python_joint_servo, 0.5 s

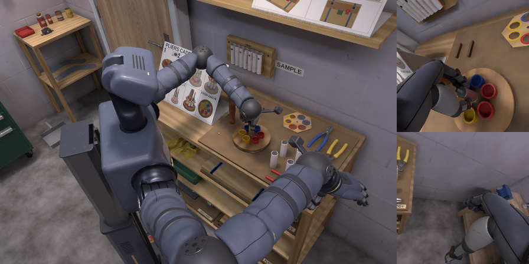R joints -11 127 18 115 100 -49 42, 505 -328 306, 0 0 -100, 100 0 0, 96, tips 15 -12 123, 21 106 124, 4 106 125, -13 107 122, -28 104 102. L joints 94 33 -107 107 67 -105 145, 510 199 92, 1 0 -100, -33 -94 -1, 19, tips 16 -29 124, 24 -63 126, 6 -64 125, -10 -40 66, -21 -39 59. Torso joints 714. Base. Camera 113 -656 1004, 13 70 -70, 96 -27 -9
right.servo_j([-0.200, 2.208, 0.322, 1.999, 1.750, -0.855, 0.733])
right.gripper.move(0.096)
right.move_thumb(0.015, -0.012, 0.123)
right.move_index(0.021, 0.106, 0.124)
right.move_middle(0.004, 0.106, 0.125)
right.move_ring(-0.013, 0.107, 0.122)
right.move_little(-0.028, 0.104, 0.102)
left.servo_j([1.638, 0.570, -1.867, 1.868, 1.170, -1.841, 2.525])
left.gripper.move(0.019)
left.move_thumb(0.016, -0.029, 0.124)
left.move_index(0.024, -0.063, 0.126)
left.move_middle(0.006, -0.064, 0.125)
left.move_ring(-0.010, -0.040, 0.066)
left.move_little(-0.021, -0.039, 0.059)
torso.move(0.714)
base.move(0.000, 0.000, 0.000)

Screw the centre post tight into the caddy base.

right.servo_j([-0.199, 2.210, 0.325, 1.997, 1.754, -0.858, 0.731])
left.servo_j([1.711, 0.764, -1.964, 2.095, 0.888, -1.494, 1.982])
left.gripper.move(0.002)
left.move_thumb(0.017, -0.044, 0.120)
left.move_index(0.022, -0.054, 0.123)
left.move_middle(0.006, -0.056, 0.122)
left.move_ring(-0.010, -0.040, 0.060)
left.move_little(-0.021, -0.039, 0.054)
torso.move(0.712)
